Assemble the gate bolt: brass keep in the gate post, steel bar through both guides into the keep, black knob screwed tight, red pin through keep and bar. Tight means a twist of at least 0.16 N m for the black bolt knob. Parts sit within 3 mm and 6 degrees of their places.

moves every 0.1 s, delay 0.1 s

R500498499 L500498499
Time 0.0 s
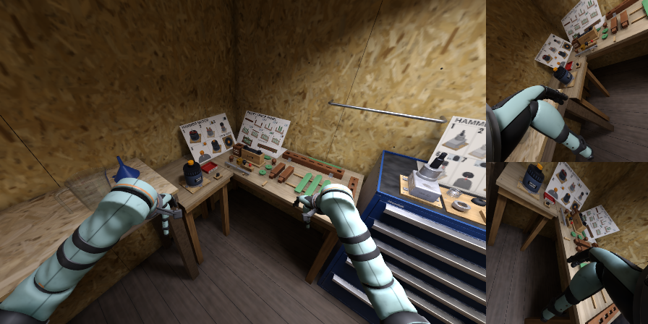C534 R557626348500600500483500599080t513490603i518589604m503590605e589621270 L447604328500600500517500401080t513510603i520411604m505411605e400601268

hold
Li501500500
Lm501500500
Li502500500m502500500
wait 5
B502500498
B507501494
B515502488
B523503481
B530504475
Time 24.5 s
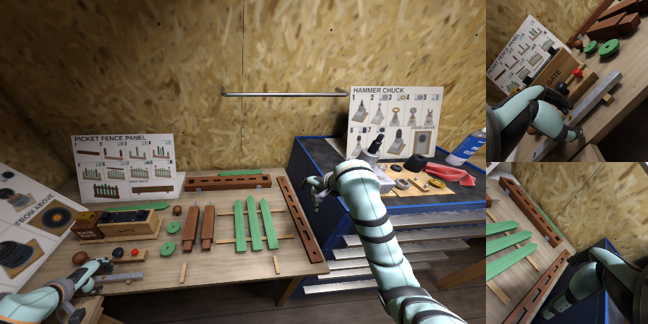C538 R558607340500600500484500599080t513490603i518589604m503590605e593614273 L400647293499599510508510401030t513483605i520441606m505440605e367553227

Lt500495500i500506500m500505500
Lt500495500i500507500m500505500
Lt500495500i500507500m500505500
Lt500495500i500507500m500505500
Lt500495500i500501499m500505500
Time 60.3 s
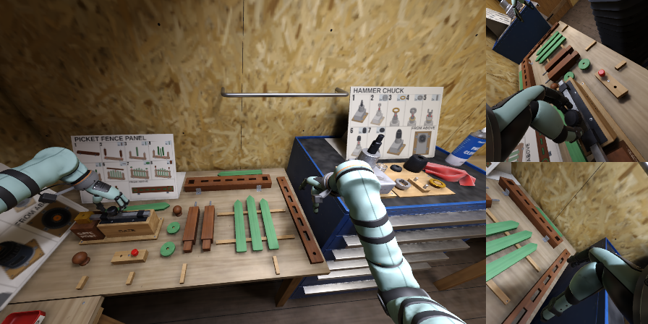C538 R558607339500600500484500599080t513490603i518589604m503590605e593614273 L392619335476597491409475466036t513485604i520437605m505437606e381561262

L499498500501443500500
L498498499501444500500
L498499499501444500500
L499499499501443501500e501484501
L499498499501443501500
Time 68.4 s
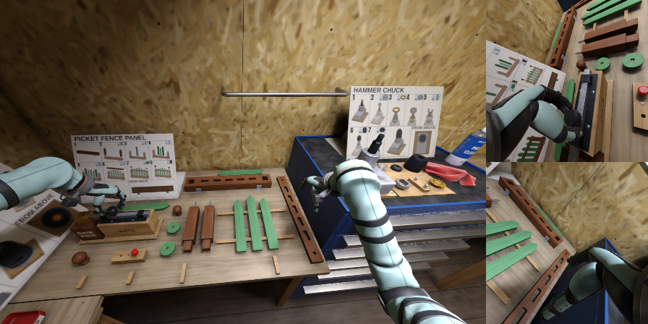C538 R558607339500600500484500599080t513490603i518589604m503590605e593614273 L391620335489597477458474413035t512485605i520437606m505437605e376555255

L498499499501443500500
L499498499501443501500
L499498498500443501500
L499498498500443500500
L499498497500443501500
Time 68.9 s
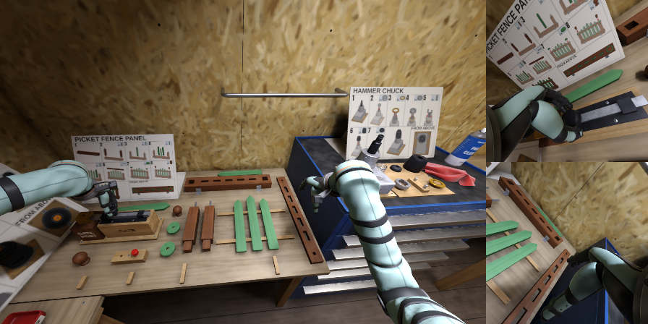C538 R558607340500600500484500599080t513490603i518589604m503590605e592614273 L391620335515597480557475422035t512485605i520437606m505437605e377548257

L500498497500443501500
L501498497500447501500
L501498497499454501500e518495523
L501498497499467501500
L501497498499485500500
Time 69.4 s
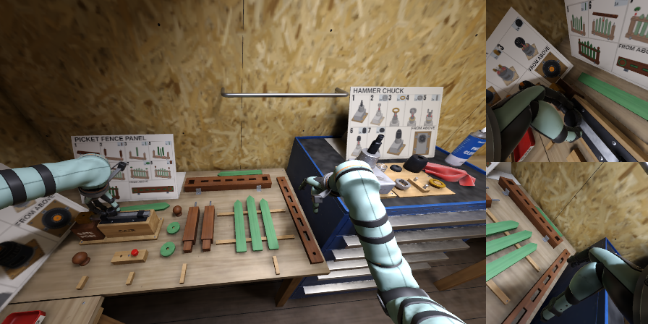C538 R558607339500600500484500599080t513490603i518589604m503590605e592614273 L391620335524597504596476513035t512485605i520437606m505437605e385545268

hold
hold
hold
Lt501494500i500506500m500505500
hold
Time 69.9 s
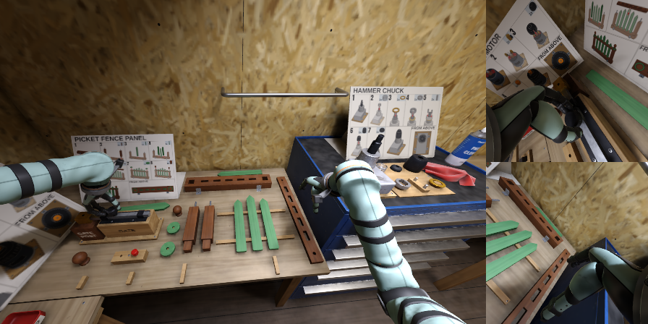C538 R558607339500600500484500599080t513490603i518589604m503590605e593614273 L391620334524597505595475520035t512485605i520437606m505437605e386545268

Lt500494500i500506500m500505500
Lt500500499i500506500m500505500
L500499499t500501500i500504500m500505500
Li500501499m500505500
Lt501495500i500503499m500500499
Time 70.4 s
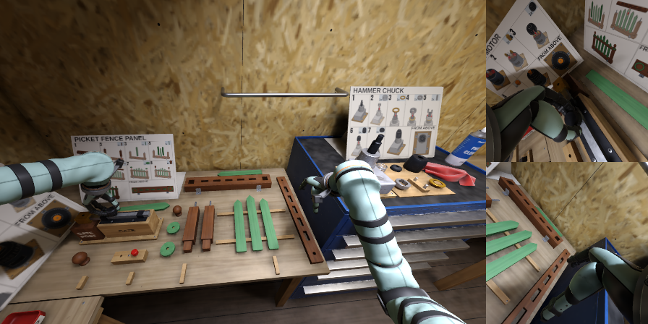C538 R558607339500600500484500599080t513490603i518589604m503590605e593614273 L391620334524597505595475520026t512483605i520444606m505445606e386545269

Lt501487497i500506498m500502498
Lt501486497i499507498m500503498
hold
L500498499500507500500i499508499m500505499
L500498500500520500500
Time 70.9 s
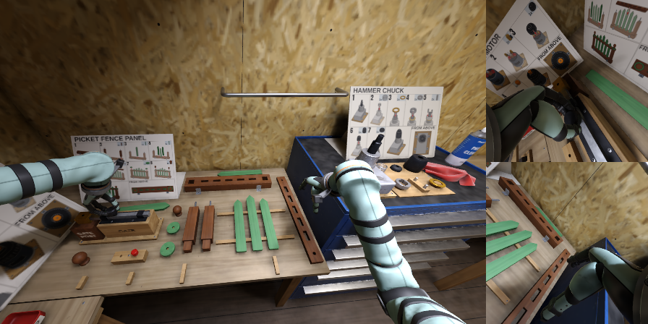C538 R558607339500600500484500599080t513490603i518589604m503590605e592614273 L391620334524597504595476518023t513480604i520444605m505444605e386545269

L500499500500534500500i499508498
L501499500500545500500
L501499501501551499500t501487497
L501499501501553499500t501485496i498508497m500505498
L502499501500553499500t501484496i498509498m500506498
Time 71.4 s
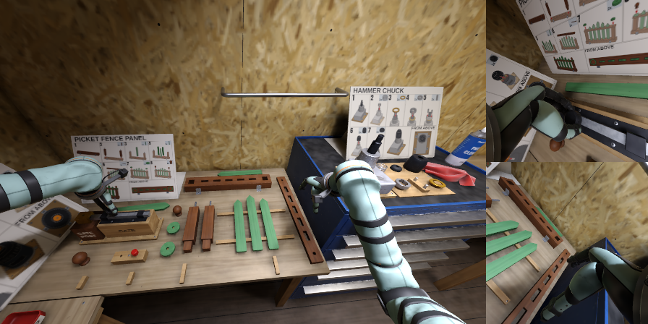C538 R558607339500600500484500599080t513490603i518589604m503590605e592614273 L391620335520597487582476448023t513480604i520445606m506445605e380547261

L502499500500553499500t501483496
L502499500500554499500e494504489
L502499499500554499500i499510497
L503499499500553499500
L503499498500553499500
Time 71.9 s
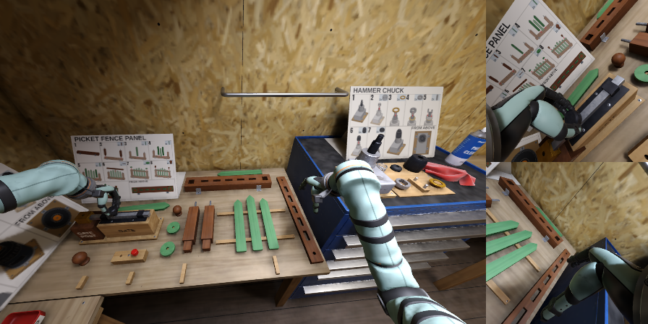C538 R558607339500600500484500599080t513490603i518589604m503590605e592614273 L391620335497597475489475404022t513480605i520445606m506445605e375551254

L502499498500553499500
L502499498500553499500
L502499497500554500500
L502499497500554500500
L502499497500554500500
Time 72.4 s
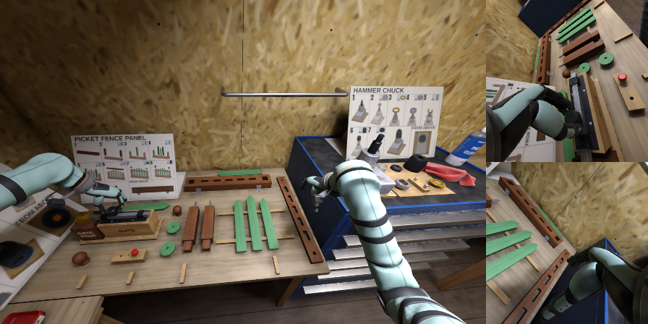C538 R558607339500600500484500599080t513490603i518589604m503590605e593614273 L392620335478597490412476459022t513480605i521445606m506445605e379560260

L501498497500553500500
L500498497500553501500
L500499497500553501500e522501525
L500498497500554501500
L499498497500554501500t499484495
